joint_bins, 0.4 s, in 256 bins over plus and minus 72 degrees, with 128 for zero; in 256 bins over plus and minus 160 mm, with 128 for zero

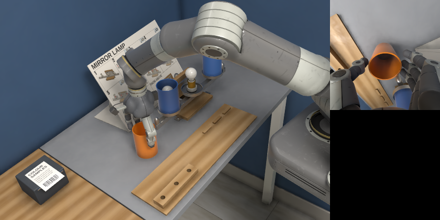R joints -61 51 -46 96 27 60 -3, 582 269 96, 3 -1 -100, 96 -28 4, 91, tips 0 -58 176, 30 56 178, 0 56 178, -30 56 178. Torso joints 814. Base. Camera -240 796 948, 62 -48 -62, -66 -74 -9

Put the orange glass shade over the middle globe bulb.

128 128 128 128 128 128 128 102 128 140 128 128 116 128 128 116 128 128 116 128 128 128 128 128
